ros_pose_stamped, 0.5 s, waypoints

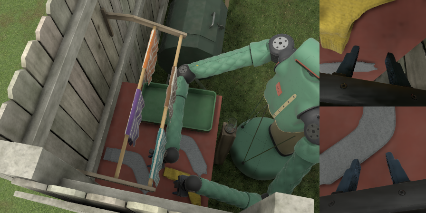R 931 81 67, 62 -19 -77, -29 -96 0, 48. L 827 266 60, 45 -16 -88, 35 94 1, 49. Base. Camera 842 548 1820, -3 -41 -91, -97 24 -8
right_pose: {position: {x: 0.9306, y: 0.0806, z: 0.0673}, orientation: {x: 0.929, y: -0.139, z: 0.339, w: 0.052}}
right_gripper: {position: 0.0475}
left_pose: {position: {x: 0.8266, y: 0.2664, z: 0.0599}, orientation: {x: 0.174, y: 0.954, z: -0.039, w: 0.243}}
left_gripper: {position: 0.0490}
base: {forward: 0.0000, left: 0.0000, turn_left: 0.000}

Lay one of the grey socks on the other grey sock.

right_pose: {position: {x: 1.0389, y: 0.0125, z: 0.0605}, orientation: {x: 0.925, y: -0.168, z: 0.336, w: 0.060}}
left_pose: {position: {x: 0.9055, y: 0.2210, z: 0.0601}, orientation: {x: 0.384, y: 0.899, z: -0.078, w: 0.196}}
base: {forward: 0.0000, left: 0.0000, turn_left: 0.001}
